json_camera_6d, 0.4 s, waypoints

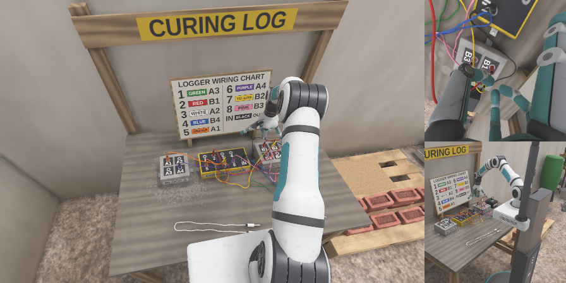R 276 -39 1072, 0 63 77, 31 -74 60, 15, tips 0 -16 133, 113 -37 129, 9 12 133, -9 13 133, -104 -34 137. Base. Camera 976, 0 -64 -76
{"arm": {"position": [0.276, -0.039, 1.072], "rotation": [-0.952, -0.235, 0.197, 0.306, -0.736, 0.604], "gripper": 0.015, "thumb": [0.000, -0.016, 0.133], "index": [0.113, -0.037, 0.129], "middle": [0.009, 0.012, 0.133], "ring": [-0.009, 0.013, 0.133], "little": [-0.104, -0.034, 0.137]}, "base": [0.000, 0.000, 0.000]}

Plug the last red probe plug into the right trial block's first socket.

{"arm": {"position": [0.182, -0.052, 1.032], "rotation": [-0.952, -0.232, 0.198, 0.305, -0.733, 0.607], "gripper": 0.040, "thumb": [0.000, -0.028, 0.133], "index": [0.113, -0.037, 0.129], "middle": [0.016, 0.022, 0.133], "ring": [-0.016, 0.022, 0.133], "little": [-0.119, -0.039, 0.123]}, "base": [0.000, 0.000, 0.000]}
